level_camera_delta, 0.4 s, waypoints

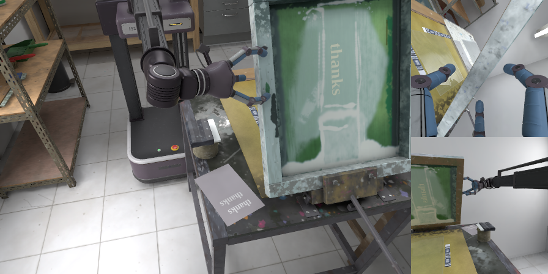R 117 355 607, 86 20 47, 50 -50 -71, 99, tips 0 -57 147, 50 29 147, -50 29 147. Camera 678, -1 68 74, 100 2 0

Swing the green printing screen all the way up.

R421500494500511500543t500478500i521513499m479512499
